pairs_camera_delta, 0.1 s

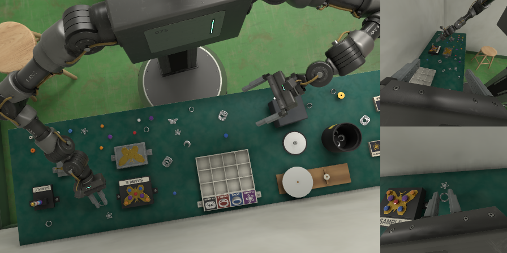R -352 302 1277, 30 81 51, -93 37 -4, 22. L 195 -65 1001, -82 41 40, -30 -90 32, 110. Base. Camera 1354, 0 -11 -99

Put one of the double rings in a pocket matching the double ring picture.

R: position x=+47 y=-8 z=-24 rotation rx=+0.0 ry=-0.3 rz=-3.0 grip=-6 | L: position x=+1 y=+0 z=+0 | base forward=+0 left=+0 turn_left=+0.0
